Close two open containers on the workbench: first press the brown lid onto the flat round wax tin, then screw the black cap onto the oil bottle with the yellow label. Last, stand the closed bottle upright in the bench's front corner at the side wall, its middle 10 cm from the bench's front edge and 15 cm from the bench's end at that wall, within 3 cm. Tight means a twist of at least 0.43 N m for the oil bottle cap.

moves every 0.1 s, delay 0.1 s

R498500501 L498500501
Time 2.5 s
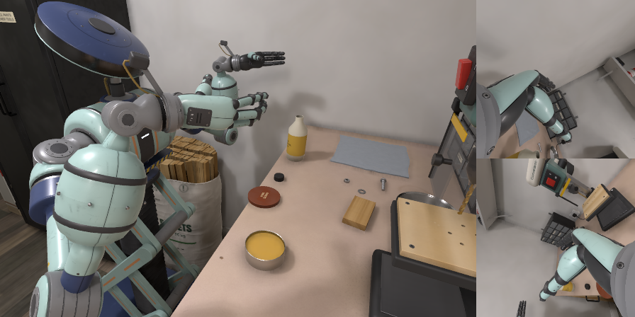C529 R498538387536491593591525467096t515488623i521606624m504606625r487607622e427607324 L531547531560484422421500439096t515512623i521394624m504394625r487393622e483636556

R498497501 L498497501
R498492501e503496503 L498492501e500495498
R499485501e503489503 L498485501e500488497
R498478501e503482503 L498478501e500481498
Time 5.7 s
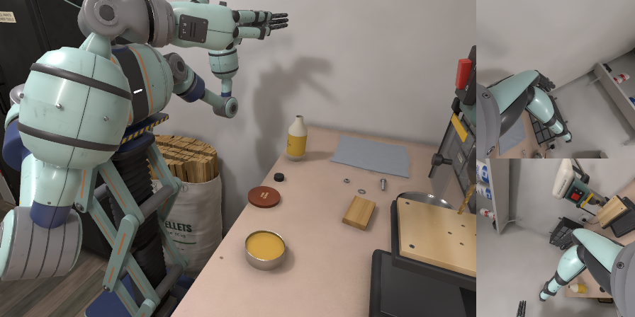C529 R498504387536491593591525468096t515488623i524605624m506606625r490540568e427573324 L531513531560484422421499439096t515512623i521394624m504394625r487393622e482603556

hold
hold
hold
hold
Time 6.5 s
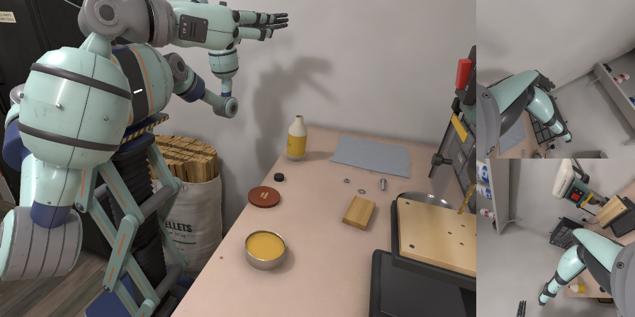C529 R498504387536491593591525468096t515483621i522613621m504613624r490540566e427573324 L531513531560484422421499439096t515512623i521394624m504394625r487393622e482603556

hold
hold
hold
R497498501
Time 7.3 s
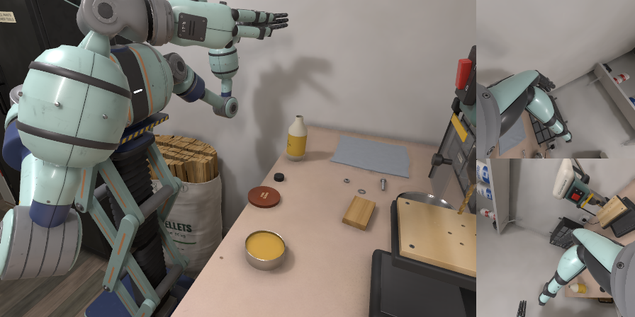C529 R498504387536491593591525468096t515483621i522613621m504613624r490540566e427573324 L531513531560484422421499439096t515512623i521394624m504394625r487393622e482603556

R498500502
R502505508497499500500 L501506500501502500500
R507512517493498500500 L504515499503505501500
R514520527488496501500 L508526497506507502500
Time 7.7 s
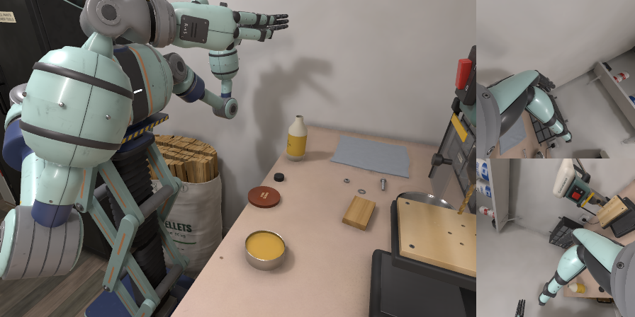C529 R500508391534497594592523468096t515483621i522613621m504613624r490540566e429573325 L532517530557487419418501443096t515512623i521394624m504394625r487393622e482605554

R519526536484495501500 L511533496507509502500
R520530540482494501500 L513537495508511502500
R519532540481494501500 L513538494508512502500
R517534538481495501500 L513538493508511502500
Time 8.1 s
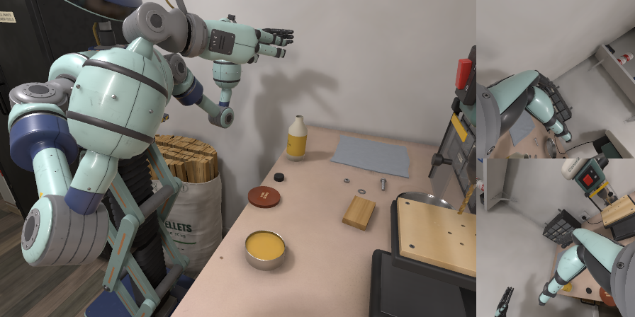C529 R509522407525522594594517471096t515483621i522613621m504613624r490540566e437571330 L538534527543499410410504457096t515512623i521394624m504394625r487393622e476614549

R514535535481495501500 L512537494508511502500
R512536532481494501500 L512537494509511503500
R510537531481494501500 L512537494509511503500
R509537529481494500500 L513538493508511502500
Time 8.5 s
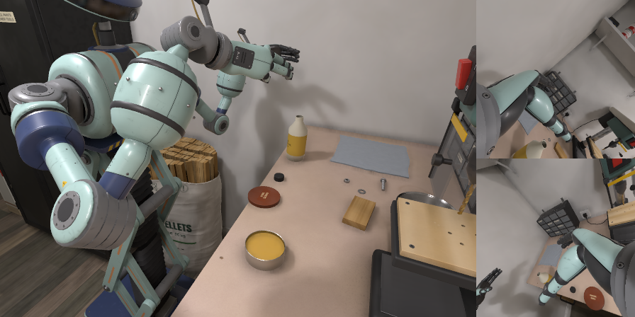C529 R513537419518544588596511475096t515483621i522613621m504613624r490540566e445569335 L542548525530510405405505470096t515512623i521394624m504394625r487393622e471619546

R508537526481494500500e516502515 L513537493508511502500
R506537522481494500500e514503514 L513537493508511503500
R504538519481494500500e512503513 L513537493509511503500
R503538516481494500500 L513537493509511502500
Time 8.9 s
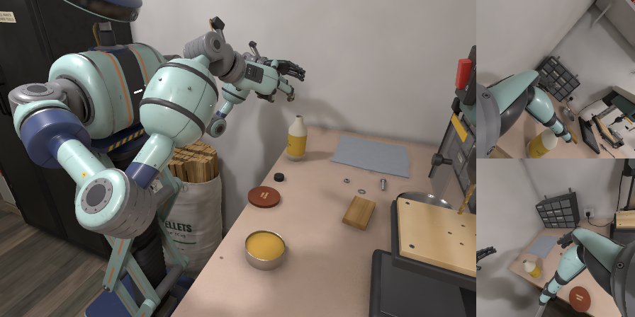C529 R517556429510569572598504483096t515483621i522613621m504613624r490540566e451568341 L548567521512524404401504489096t515512623i521394624m504394625r487393622e469620545

R503538513481494500500 L512537493508510502500
R502537510481494500500 L512537492507510502500
R501538508481494500500 L511538491505510502500
R501536505481494499500 L509538489500508502500e506505487
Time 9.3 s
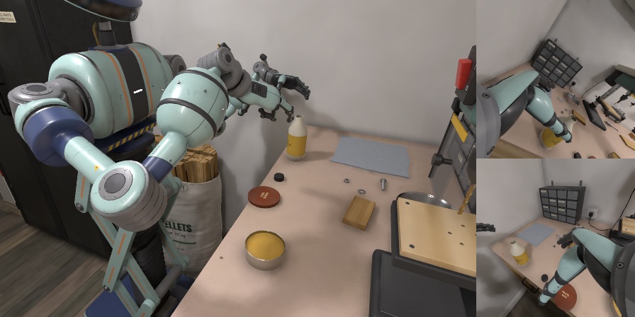C529 R518573432505586551600500491096t515483621i522613621m504613624r490540566e454567344 L553583517497532405400501504096t515512623i521394624m504394625r487393622e469620546

R501536502481494499500 L506539487495505502500e503511479
R500535497481494500500 L502535486490503501500
R500533493482494500500 L499530487487501501500
R500531491482494500500 L498523489488500501500
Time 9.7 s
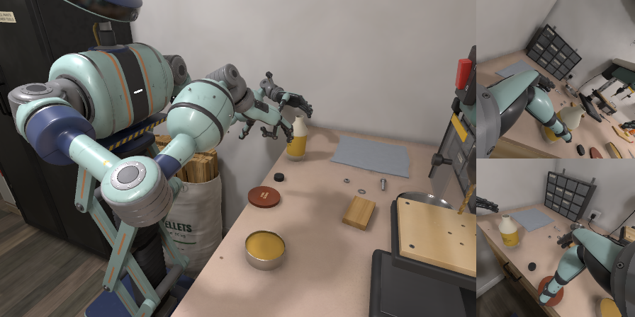C529 R518587430502595530600498500096t515483621i522613621m504613624r490540566e456566346 L555596512493519402400500507096t515512623i521394624m504394625r487393622e465627536

R499532491481494500500 L498517491491500501500
R499535492482494500500e502506504 L498510495494500500500
R499538492483494500500e502511506
R499538494488496500500
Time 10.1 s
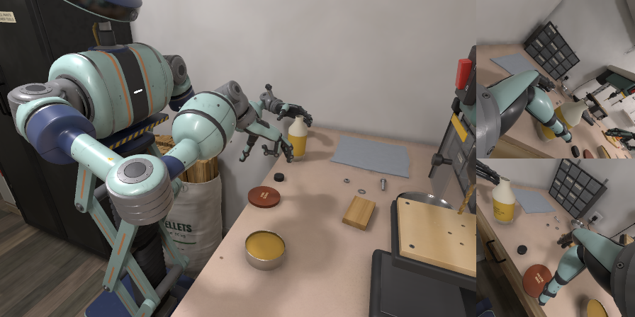C529 R518605424501600502599499510096t515483621i522613621m504613624r490540566e457568348 L554601510493510401400500507096t515512623i521394624m504394625r487393622e463630531

R499532497
R499520500
R499508500
hold
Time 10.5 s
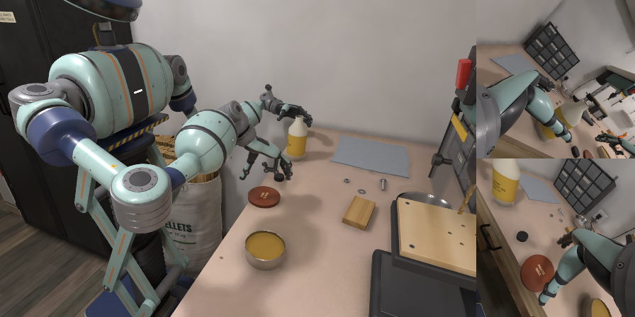C529 R519612424501600500599499511096t515483621i522613621m504613624r490540566e456572348 L554601510493510401400500507096t515512623i521394624m504394625r487393622e463630531

R498499501
hold
hold
hold
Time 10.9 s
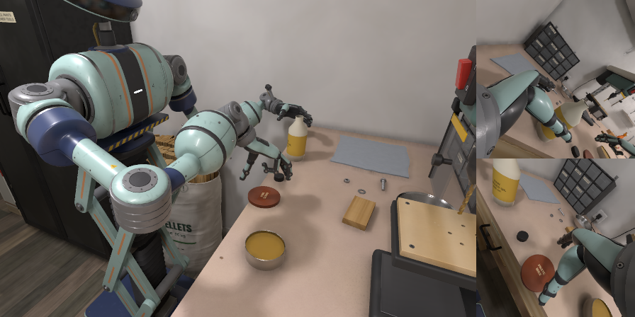C529 R518612424501600500599499511096t515483621i522613621m504613624r490540566e456572348 L554601510493510401400500507096t515512623i521394624m504394625r487393622e463630531

L497498501
hold
L498499501
hold
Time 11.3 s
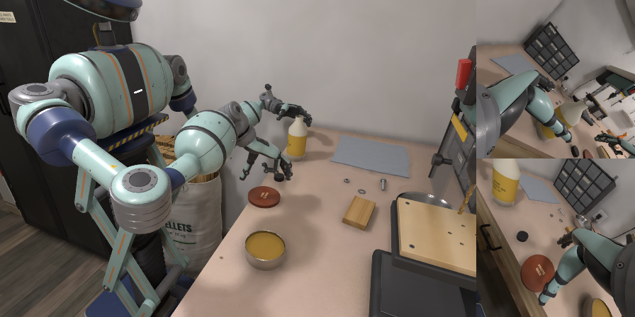C529 R518612424501600500599499511096t515483621i522613621m504613624r490540566e456572348 L554600510493510401400500507096t515512623i521394624m504394625r487393622e463630531

hold
R499510502
R499522504
R499531505
